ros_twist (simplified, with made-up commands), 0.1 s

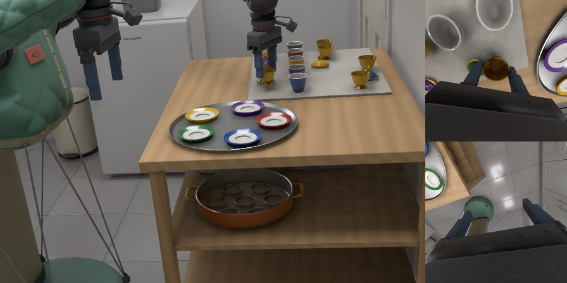R 513 -431 243, 0 0 -100, 0 -100 0, 110. L 747 187 66, 0 0 -100, -47 -88 0, 54. Base. Camera 973 -1500 594, -21 89 -40, 98 19 -9

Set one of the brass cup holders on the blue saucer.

right_twist: {linear: {x: 0.000, y: 0.000, z: 0.000}, angular: {x: 0.00, y: 0.00, z: 0.00}}
right_gripper: {position: 0.110}
left_twist: {linear: {x: -0.003, y: -0.142, z: 0.148}, angular: {x: 0.00, y: 0.00, z: 0.00}}
left_gripper: {position: 0.045}
cmd_vel: {linear: {x: 0.000, y: 0.000}, angular: {z: 0.00}}
